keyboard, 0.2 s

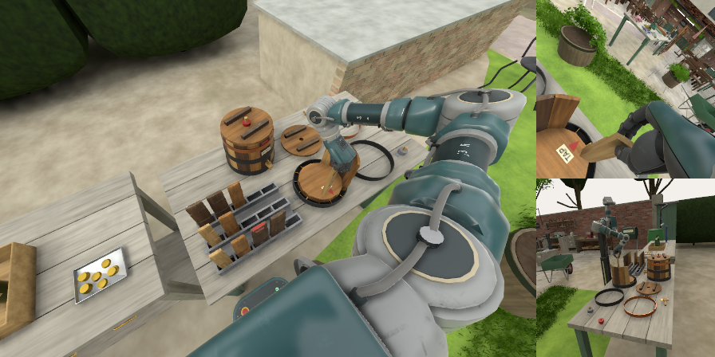R 249 568 409, 2 100 -1, 75 -2 -66, 8, tips 16 35 124, 24 57 125, 8 57 125, -10 43 56, -22 42 51. Base. Head -31 58. Camera 836, 0 85 53, 100 0 0

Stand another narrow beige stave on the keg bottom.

> d41 f10 w3 q3 x8
